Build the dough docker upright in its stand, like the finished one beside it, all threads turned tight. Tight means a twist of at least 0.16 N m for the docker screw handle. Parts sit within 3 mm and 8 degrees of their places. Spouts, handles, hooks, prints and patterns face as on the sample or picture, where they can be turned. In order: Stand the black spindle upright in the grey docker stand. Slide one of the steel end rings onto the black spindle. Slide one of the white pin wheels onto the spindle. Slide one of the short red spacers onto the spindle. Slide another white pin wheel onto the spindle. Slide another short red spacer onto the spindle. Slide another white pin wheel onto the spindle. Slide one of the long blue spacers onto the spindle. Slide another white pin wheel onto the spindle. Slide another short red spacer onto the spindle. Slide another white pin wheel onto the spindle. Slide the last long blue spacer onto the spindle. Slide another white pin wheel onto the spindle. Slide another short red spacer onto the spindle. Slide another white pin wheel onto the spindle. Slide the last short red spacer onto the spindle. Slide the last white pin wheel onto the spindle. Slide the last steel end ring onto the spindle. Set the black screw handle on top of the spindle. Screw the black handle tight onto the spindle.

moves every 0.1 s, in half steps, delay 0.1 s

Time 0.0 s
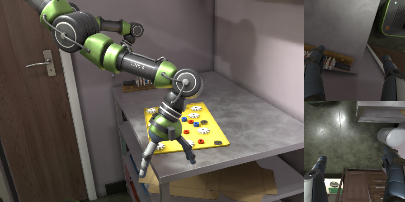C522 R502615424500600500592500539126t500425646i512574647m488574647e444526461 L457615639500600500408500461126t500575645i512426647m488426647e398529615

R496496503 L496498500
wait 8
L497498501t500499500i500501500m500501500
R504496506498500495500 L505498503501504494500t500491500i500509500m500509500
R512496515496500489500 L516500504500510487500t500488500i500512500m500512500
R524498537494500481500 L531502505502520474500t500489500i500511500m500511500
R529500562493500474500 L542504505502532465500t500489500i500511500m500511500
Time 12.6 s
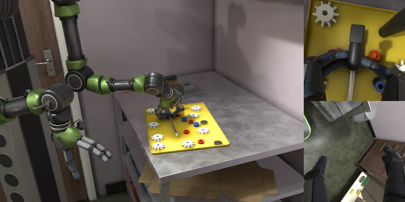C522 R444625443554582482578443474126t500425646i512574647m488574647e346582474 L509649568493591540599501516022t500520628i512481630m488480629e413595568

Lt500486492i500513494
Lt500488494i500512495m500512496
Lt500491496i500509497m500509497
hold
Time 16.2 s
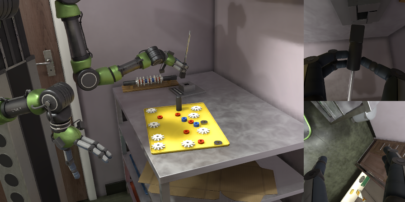C522 R444625443554582482578443475126t500425646i512574647m488574647e346582474 L538614643582549531471489595021t500519628i512481630m488481630e421594571

L512526535488478476500
L506514519
hold
hold
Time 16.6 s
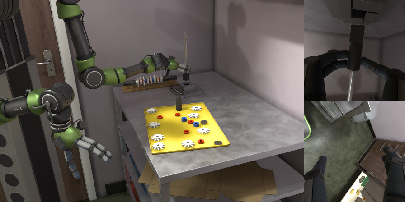C522 R444625443554582482578443475126t500425646i512574647m488574647e346582474 L540618649584541537460499592021t500519628i512481630m488481630e424594572

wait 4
L498496499
L498494499
hold
hold
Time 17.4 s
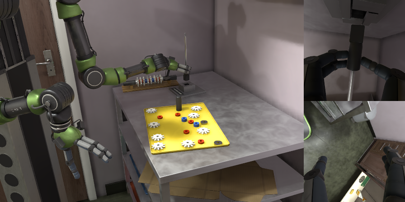C522 R444625443554582482578443475126t500425646i512574647m488574647e346582474 L541618650584540537459500591021t500519628i512481630m488481630e425594573

hold
L498508499498502499500
L499520502498504499500
L499532502
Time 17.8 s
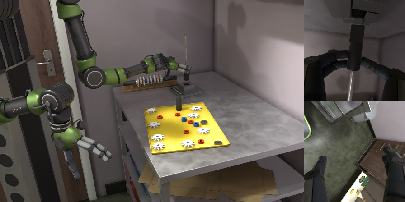C522 R444625443554582482578443475126t500425646i512574647m488574647e346582474 L541619650584540536460501592021t500519628i512481630m488481630e425594573

L499536502
L498538499
L498538499
L498540499
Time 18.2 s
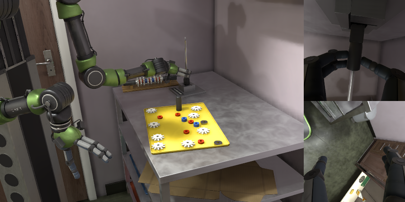C522 R444625443554582482578443474126t500425646i512574647m488574647e346582474 L541624650585540536461501592021t500519628i512481629m488481630e425594573

L496552498t500487495m500513493
L497558501t500485491i500512495m500512495
L498558504
hold
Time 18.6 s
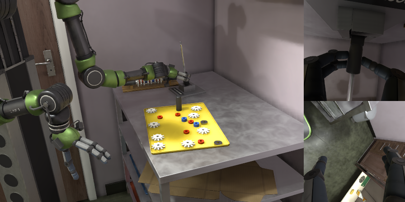C522 R443625442554582482578443474126t500425646i512574647m488574647e346582474 L540630649584540536461500592020t500520629i512482628m488483629e425594573

L499512502
L496500500
hold
hold
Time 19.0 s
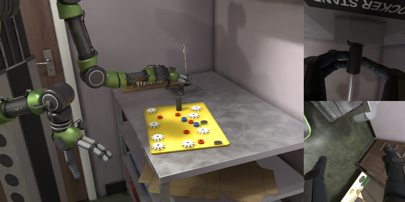C522 R444625443554582482578443474126t500425646i512574647m488574647e346582474 L541633650584541535461501592020t500519628i512481628m488483629e426594573

hold
Lt500492496i500506499m500505498
Lt500501500i500501500m500501500
Lt500502500i500499500m500499500
